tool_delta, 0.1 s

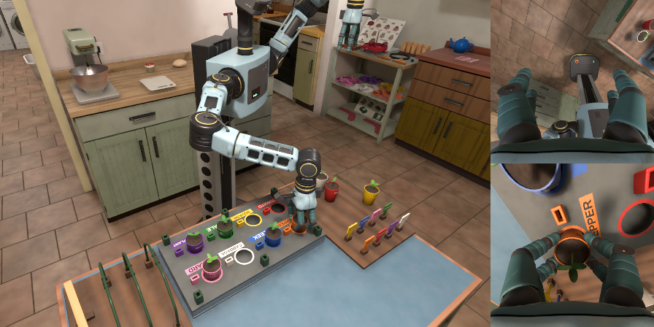R 178 687 681, 0 100 0, -23 0 97, 30, tips 19 -23 130, 19 23 131, -19 24 131, -19 -24 131. L 409 288 1257, 0 100 0, -46 0 -89, 112, tips 19 66 131, 19 -66 131, -19 -66 131, -19 66 131. Base. Camera 753, 0 57 82, 100 -1 0

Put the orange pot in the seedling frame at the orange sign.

R500501498500500500502t500498500i500502500m500502500r500498500 L500500500500500500500 B500500500
